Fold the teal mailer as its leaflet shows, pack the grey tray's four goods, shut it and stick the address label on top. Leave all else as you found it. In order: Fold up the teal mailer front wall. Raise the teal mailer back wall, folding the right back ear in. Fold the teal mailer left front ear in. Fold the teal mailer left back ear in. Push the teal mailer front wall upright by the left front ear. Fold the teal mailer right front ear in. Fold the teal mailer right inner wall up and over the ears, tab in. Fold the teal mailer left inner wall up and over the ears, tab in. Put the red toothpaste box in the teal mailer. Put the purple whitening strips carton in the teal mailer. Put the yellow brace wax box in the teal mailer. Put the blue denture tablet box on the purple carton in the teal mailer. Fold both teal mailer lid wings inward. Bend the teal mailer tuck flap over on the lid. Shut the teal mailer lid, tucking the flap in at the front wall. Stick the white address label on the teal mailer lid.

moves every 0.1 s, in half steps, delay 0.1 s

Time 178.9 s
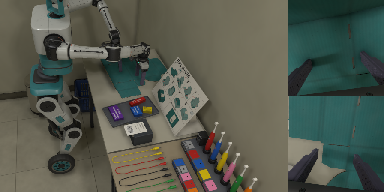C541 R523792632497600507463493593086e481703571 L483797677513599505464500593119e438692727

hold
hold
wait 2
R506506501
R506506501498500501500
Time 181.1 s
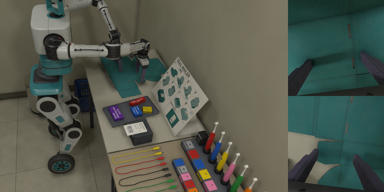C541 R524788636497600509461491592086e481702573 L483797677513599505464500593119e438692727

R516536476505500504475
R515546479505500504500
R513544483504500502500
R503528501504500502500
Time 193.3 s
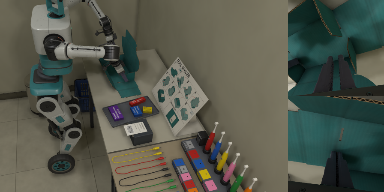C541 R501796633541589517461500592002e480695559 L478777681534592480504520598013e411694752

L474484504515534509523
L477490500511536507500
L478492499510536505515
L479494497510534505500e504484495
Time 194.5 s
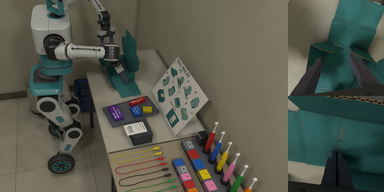C541 R501796633541589517461500592002e480695559 L462771681510599488574500568066e415687748

L484520493505536504500
L487526494503536505500e512502493
L490526495502534503500
L496516498501520502500
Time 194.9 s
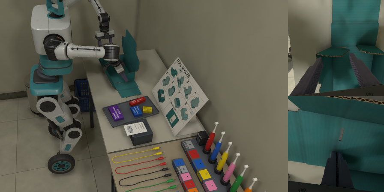C541 R501796633541589517461500592002e480695559 L458775679505599490589500545066e417688747

L500508500501506502500
hold
hold
L517510508500500500500
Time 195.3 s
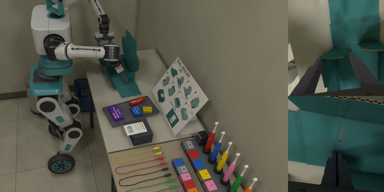C541 R501796633541589517461500592002e480695559 L458776679504599490592500539066e418689747

L530518514
L537516517
L541510517
L541512517
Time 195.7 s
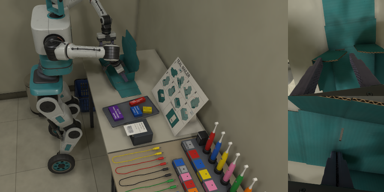C541 R501796633541589517461500592002e480695559 L463778682504599490592500539066e419690746

L539516518
L531520516
L522526510
L512532504
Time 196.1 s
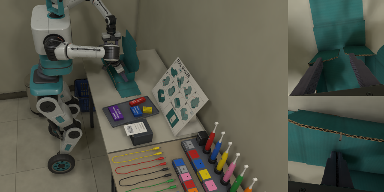C541 R501796633541589517461500592002e480695559 L471780685504599490592500539065e421692745

L501534502
L497534499
hold
L494534499501500502500
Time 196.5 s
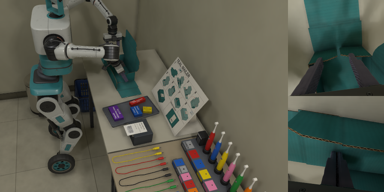C541 R501796633541589517461500592002e480695560 L472781685505599490592500539063e421693745

hold
R500534496499500506513
R500530496
R500524496497498507528
R500518496
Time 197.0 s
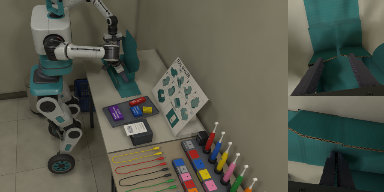C541 R500796635540590518460499592028e481695560 L472781685505599490592499539063e421693745

R506510487498502504513
R501496502506500506500
R496482524514494508510
R490472541520490509500
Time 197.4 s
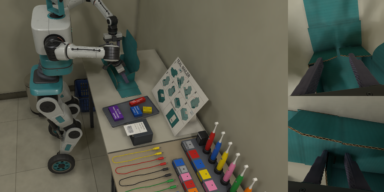C541 R500794636537590523459494591050e480694557 L472781685505599491592499539063e421693745

R488474545522488510500
R491484546526486512500
R495494545527486514500e497510476
R505496546527486514500
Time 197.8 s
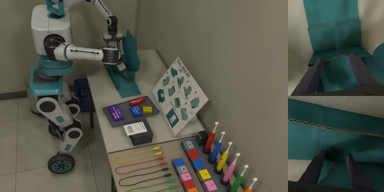C541 R498790645526587542452474584051e479695551 L472781685505599491592499539063e421692745

R513496548526486512500
R522496543519490507500
R524496535511496503500
R516498523506498501500
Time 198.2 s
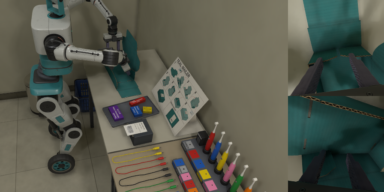C541 R501789654518581556448460575050e480697552 L472781685505599491592499539063e421692745

R504502502501500502497
R480502468490502504500e496484486
R453502435481506507489e491470470
R444502417478506509500e487464464
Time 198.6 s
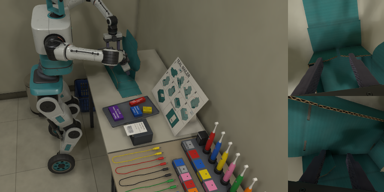C541 R496788648516585551450463578050e479694549 L472781685505599490592499539063e421692745

R451506410476506510460e486474462
R483510405472508508460e486492455
R515510399471508506460
R529512395473506505462
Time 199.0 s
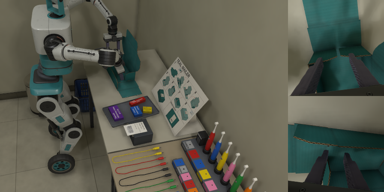C541 R491789628513593533456475587016e475691540 L472781685505599490592499539063e421692745

R534510399476504503500e480510449
R528510400480504503500e477512448
R515510403483502503500e473510446
R476508423492500505500e465518437
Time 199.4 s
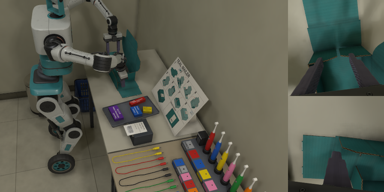C541 R497791606512597519459487590000e470693528 L472781685505599490592499539063e421692745

R436508446501500509500e458524432
R422508478505500508500e468518452
R427510512504498507500e493508488
R446510550
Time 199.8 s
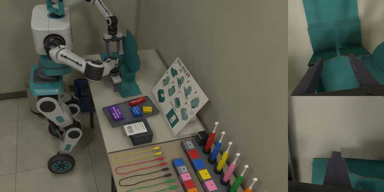C541 R481793600507597521459483590000e464696518 L472781685505599490592499539063e421692745

R471510570501500502500
R511510555503500501500
R545510531508500502500
R560508529514498508500
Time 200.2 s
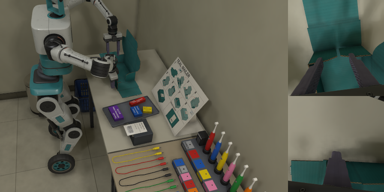C541 R482794611506597524459480589000e470698527 L472781685505599490592499539063e421692745

R560506540519496512500
R548504558519496516500
R533502569515498521500e526522545
R514502576509500525500e529518562
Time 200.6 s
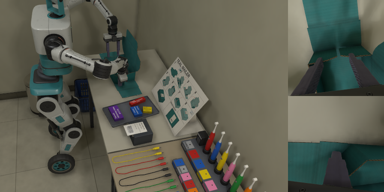C541 R491795622493593536461464585000e473703533 L472781685505599490592499539063e421692745

R497502575504500526500
R470502561499500524500
R449502543496500519500
R448500526495502510500
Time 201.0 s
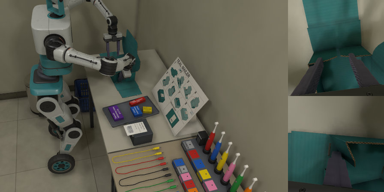C541 R486795635476590536467458585000e478706546 L472781685505599490592499539063e421692745

R455498514
R474498507
R494494501
R518464496500500488500e498466489 Le503512501
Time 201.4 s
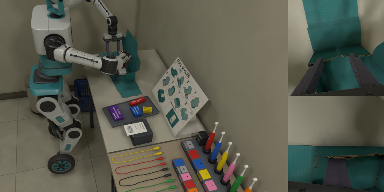C541 R480794637476590535469458585000e478705546 L472781685505599490592499539063e421692745

R537432491500500477500e493438481
R545416489498500471500 Le505506497
R546418483495500473527
R556440465490500480500
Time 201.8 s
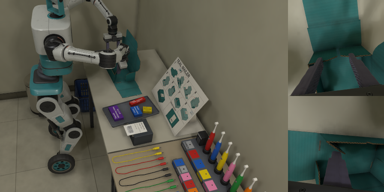C541 R488777634494594534461467586000e476691542 L472781685505599490592499539063e421692745

R564466444485500488540
R568490427481500496540
R565512419477502500540e497494495
R559538421477502500540e502502503
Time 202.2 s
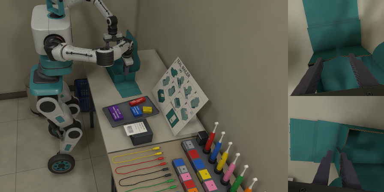C541 R502774619499598521460481590040e474688538 L472781685505599490592499539063e421691745

R551558426479500501540
R538578436482500504525
R528582450485502502500
R514554473491500501500
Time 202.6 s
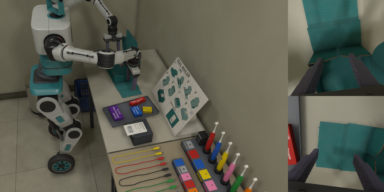C541 R510788605497600508461492592085e476694540 L472781685505599490592499539063e421691745

R505520492
hold
hold
hold
hold
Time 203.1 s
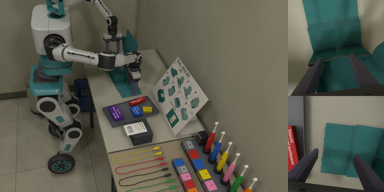C541 R510791604497600506461493592085e476695540 L472781685505599490592499539063e421691745

R501498502
hold
R501500502
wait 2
R502518503
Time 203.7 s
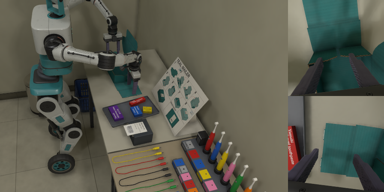C541 R510790604498600506461493592085e476695540 L472781685505599490592499539063e421691745

R502534503
R502540503e506512513
R503534505
R498522515
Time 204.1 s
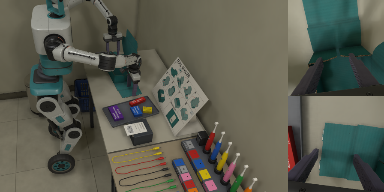C541 R510796604497600506461493592085e477698542 L472781685505599490592499539063e421691745

R493506523
R492490521506498501500
R497472514510500505500
R494454518517500508500
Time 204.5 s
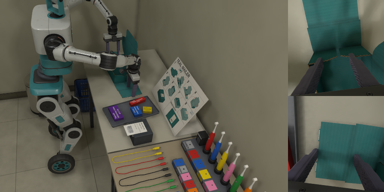C541 R509796606497600507461493592087e477697542 L472781685505599491592499539063e421691745

R491448524522500510500
R488448533522498510500
R486452535520498509500
R495468515517500508500e490492480
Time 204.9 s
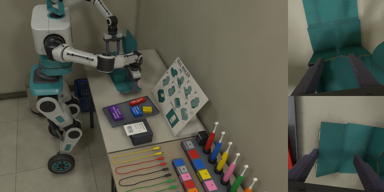C541 R508785609492598519461480590087e475696536 L472781685505599491592499539063e421691745

R508488486512500504475e489500474
R519516462507500503500
R524542455504500502475
R517562466501500502500
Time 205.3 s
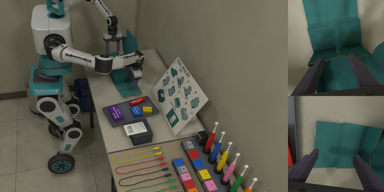C541 R510785605489596525462472588083e472698531 L472781685506599490592499539063e421691745

R509564485
R497542511
R488510531
R489480535e507482515 Le503512501
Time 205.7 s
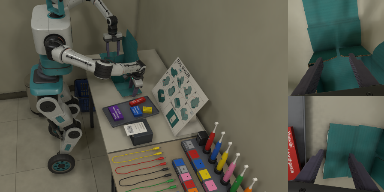C541 R511795603489596525462472588061e473703533 L472781685505599490592499539063e421691745

R487460539500500500460
R481454549503498501460
R480462548504498502460
R488484526504500502460
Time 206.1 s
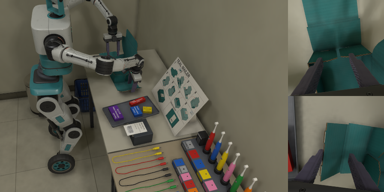C541 R508787609490597524461474589057e474698536 L472781685505599490592499539064e421691745

R496502509504500502460
R501510502501500502475
R504512500
hold
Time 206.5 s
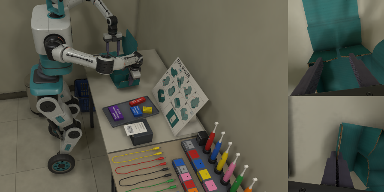C541 R507787612489596526462472588002e474698536 L472781685505599490592499539064e421691745

R505504497
hold
hold
R502478503491500496500
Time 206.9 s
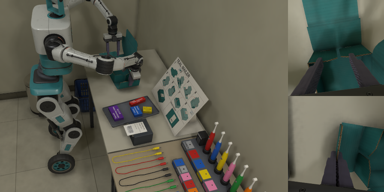C541 R507787612489596526462471588002e474699535 L472781685505599490592499539064e421691745

R498454513481500493500
R495446522478500490500e510446543
R492450529480500491500e509448549
R489456535484500493500
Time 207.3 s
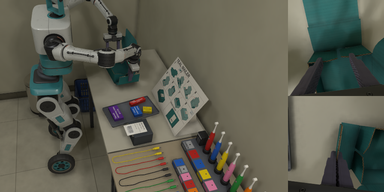C541 R505777616495599513461486591002e476689543 L472781685505599490592500539063e421691745

R486462542485500495500
R484470546488500496500
R483478548491500496500
R482484551492500498500
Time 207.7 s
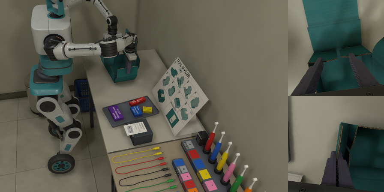C541 R501770625499600503460497592002e478683555 L472780685505599490592499539063e421691745

R482488551494500499520
R485494540e500488538
R493496523
R509478488510500505500
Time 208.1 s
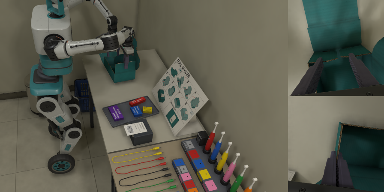C541 R498768633501600500460501592015e478681564 L472780685505599490592499539064e421691745

R526458451520500509504
R538462429527500509500
R544482423528502506485
R547504421526502505500
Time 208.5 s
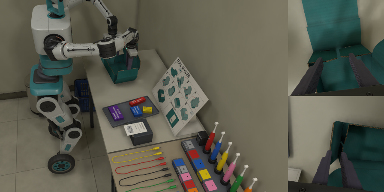C541 R505760619496598518461482590022e474684541 L473781684506599490592499539064e421691745

R550520422525502503478e467536410
R552538428526504500500
R551554438525504499500
R549568446525504499500
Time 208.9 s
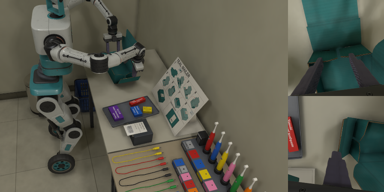C541 R515767603496593537463464586000e467694524 L473781684506599490592499539064e421692745

R546574460528506496500
R535578488527508495500
R523576518526510493500e496548493
R506560555522510493500e504536507
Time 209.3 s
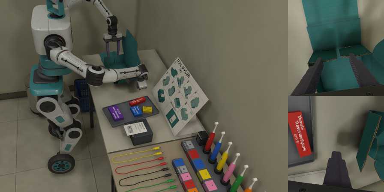C541 R522784600501583556466448578000e464706519 L473781684506599490592499539064e421692745

R489540580517508494510e508528514
R479510588511504495509e515506521
R478484582506504499525e514492519
R478458568e512480516
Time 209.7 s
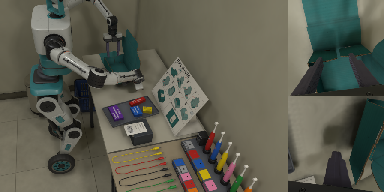C541 R519787617506577564468441574008e467708523 L473781684506599490592499539064e421691745

R480444555500500500540e510468513
R481440549501500502540e510466513
R480446550502500503540e510472515
R477464554501498502540e513480520
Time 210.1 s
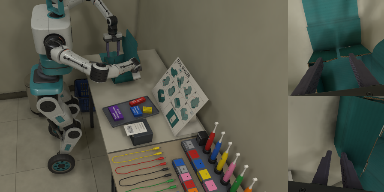C541 R514774628506576564469440574044e469701526 L473781684506599490592499539064e421691745

R476488560500498500527e518482533
R478514556493500497500
R481532549484500493500
R487534536477502486500
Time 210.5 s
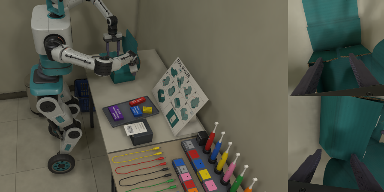C541 R509775640508580560467446577071e474697535 L473781684505599490592499539064e421691745

R492534521471504480492
R496532509472504477500e515462566
R500534504474504476480e513484558
R504538500476506473500e511496552
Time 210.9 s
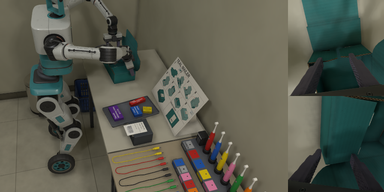C541 R508781643524587542462468587059e478689549 L472781684506599490592499539064e421691745

R506540494479506470479e511508548
R504540495485506469500
R501538497493504469490
R506532494498502466489
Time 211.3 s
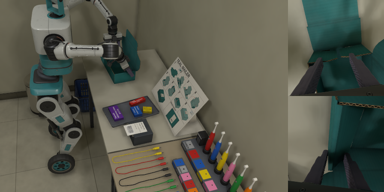C541 R509787640548583530461490591031e480692557 L472781684505599490592499539064e421691745

R504524495500502467480
R505516492502502466500
R500514500506498468500
R502512496509500469500e498574485
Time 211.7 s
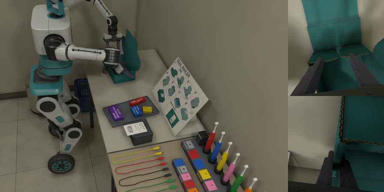C541 R510790639569566530460499592013e481703559 L472781684505599490592499539064e421691745

R502510492512502469494e492584476
R502508492507502481488
R503506493
hold
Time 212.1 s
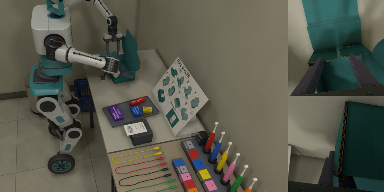C541 R510790638577554534460500592009e480712556 L472781684505599489592499539064e421691745

R503508493
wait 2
R502508496500502500504
hold
R502508499500500500500
hold
R503510501
R501512502
R501520502501500497500
R501528502501500494500e494538494
R501534502503500493500e490550492
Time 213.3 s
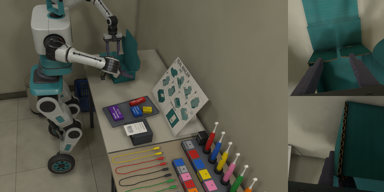C541 R510790638578552534460500591009e479715556 L472781684505599490592499539064e421692745

R501540502502500496504e490548495
R500542500503500493500
R500544500504500491500
R500544500505500490500
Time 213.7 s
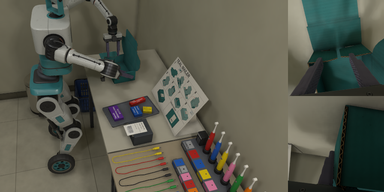C541 R510790638579550535460500592009e479718554 L472781684505599490592499539064e421692745

R500544500505500490510
R500546500503500489509
R504542495498502482500
R506540494497504480500
